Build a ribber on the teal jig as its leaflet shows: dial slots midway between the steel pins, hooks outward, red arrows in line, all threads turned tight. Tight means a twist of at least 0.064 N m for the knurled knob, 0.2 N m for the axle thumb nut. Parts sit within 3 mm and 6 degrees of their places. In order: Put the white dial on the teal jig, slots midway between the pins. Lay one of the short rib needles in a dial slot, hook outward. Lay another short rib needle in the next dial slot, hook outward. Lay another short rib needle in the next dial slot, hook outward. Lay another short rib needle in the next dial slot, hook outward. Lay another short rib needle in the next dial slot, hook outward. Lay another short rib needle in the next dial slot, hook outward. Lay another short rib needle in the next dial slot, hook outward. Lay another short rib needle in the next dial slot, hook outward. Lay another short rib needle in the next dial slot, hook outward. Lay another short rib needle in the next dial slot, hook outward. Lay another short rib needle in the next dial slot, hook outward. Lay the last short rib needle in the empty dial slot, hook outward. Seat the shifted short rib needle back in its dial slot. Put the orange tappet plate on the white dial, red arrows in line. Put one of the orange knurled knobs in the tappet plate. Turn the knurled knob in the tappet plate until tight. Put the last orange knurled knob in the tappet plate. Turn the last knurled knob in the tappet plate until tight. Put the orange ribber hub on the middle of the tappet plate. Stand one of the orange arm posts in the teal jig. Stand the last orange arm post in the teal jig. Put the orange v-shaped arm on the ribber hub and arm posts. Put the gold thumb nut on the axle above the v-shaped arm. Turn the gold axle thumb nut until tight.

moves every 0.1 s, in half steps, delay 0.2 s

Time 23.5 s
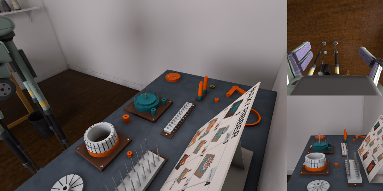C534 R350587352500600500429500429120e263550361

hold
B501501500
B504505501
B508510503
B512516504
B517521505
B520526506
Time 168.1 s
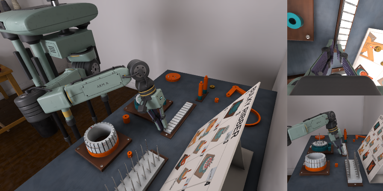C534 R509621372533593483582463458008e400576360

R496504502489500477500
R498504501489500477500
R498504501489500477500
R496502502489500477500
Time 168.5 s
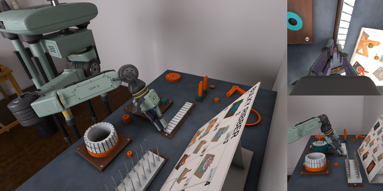C534 R508621372548584475575446462008e391582362

R496502502489500477500
R498504501489500478500e460536515
R498502501490500480500
R498502501493500486500
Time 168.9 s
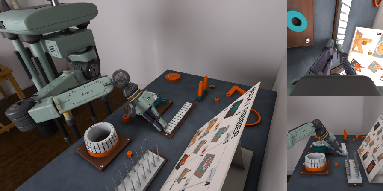C534 R507622373561572469564431467008e383590365

R498500501
hold
hold
hold
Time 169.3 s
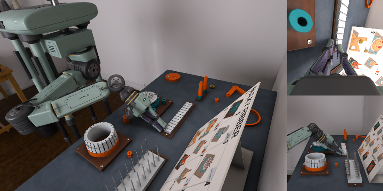C534 R507622373567566466558425470008e380594366

R502500499
R504502498
R504502498
R504500498
hold
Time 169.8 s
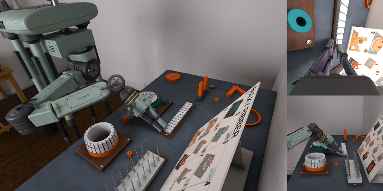C534 R507622373567566466558425470008e381594366

hold
hold
R500498500
R502496499
R502494499501500502500
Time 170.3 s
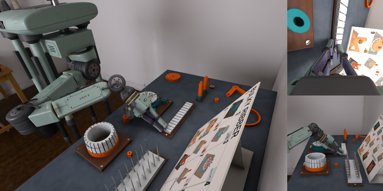C534 R508622372567566466558425470008e381594366

R504496498504500507500
R504494498507500514500
R505494497510500520500
R507494496511500523500
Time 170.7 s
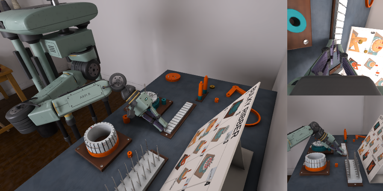C534 R508621372564570468562429468008e384590365

R507496496512500525500
R507496496513500527500
R507496496513500527500
R507496496513500527500e551460491
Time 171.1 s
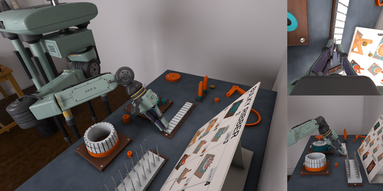C534 R510620371550583475574444462008e393581361

R507498496515500526500e550464493
R507498496515500526500
R505498497514500529500
R505498497514500529500
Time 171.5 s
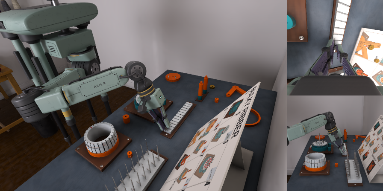C534 R511620371533593484583463457008e404574360

R505500497514500529500
R505500496514500529500
R504500498514500529500
R504500498512500525500
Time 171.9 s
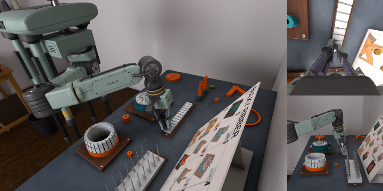C534 R512619370513599494588486455008e416570359

R502500499508500516500e533488504
hold
R500500500
hold
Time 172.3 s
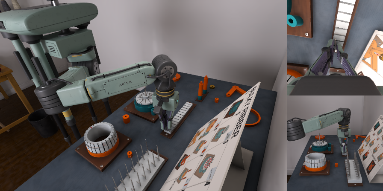C534 R513619370500600501589500455008e423568360

hold
R502498499
hold
hold
hold
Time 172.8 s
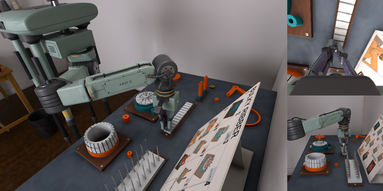C534 R513619370500600501589500454008e423568360

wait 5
R499502498
hold
R500502500
hold
hold
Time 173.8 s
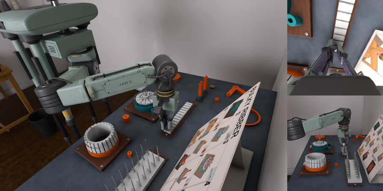C534 R513619370500600501589500454008e423568360

hold
R500500500500500500492
hold
hold
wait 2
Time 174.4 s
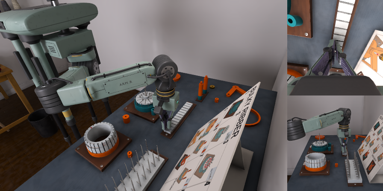C534 R513619370500600501589500454001e423568360

hold
R500498500
R500496500
R500496500
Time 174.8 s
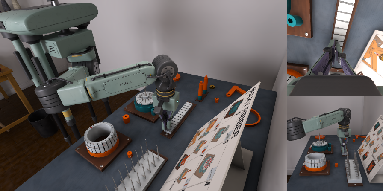C534 R513619370500600501589500454001e423568360

hold
hold
hold
R498470501500496500500
R495442507500486500500
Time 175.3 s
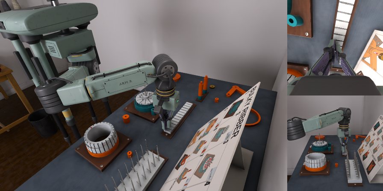C534 R513619370500600500589500454001e423568360

R482440527500454500500e491476504
R469460546500420500500e483488502
R462472554500400500500e473478504
R460478560501394502500e475482503
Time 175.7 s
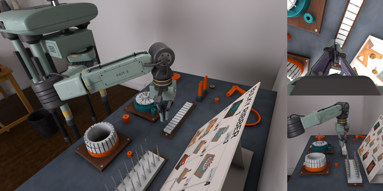C534 R509608375501600500599499484001e421564361

R458486560501396502500e482500500
R460492560503396501500e479492503
R458496560504394503500e481494502
R456498561503394505500e486492503
